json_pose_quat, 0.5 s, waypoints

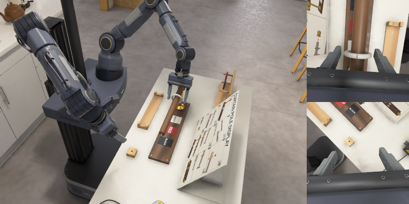R 358 -365 262, 32 38 -86, 77 -64 0, 90. L 500 -1 162, 0 -34 -94, -100 0 0, 70. Base. Camera 682 -939 1022, -22 69 -68, 94 33 3
{"right": {"position": [0.358, -0.365, 0.262], "rotation": [0.110, -0.875, -0.409, -0.236], "gripper": 0.090}, "left": {"position": [0.500, -0.001, 0.162], "rotation": [0.122, 0.695, -0.698, 0.123], "gripper": 0.070}, "base": [0.000, 0.000, 0.000]}

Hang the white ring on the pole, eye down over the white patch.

{"left": {"position": [0.500, -0.001, 0.163], "gripper": 0.052}}
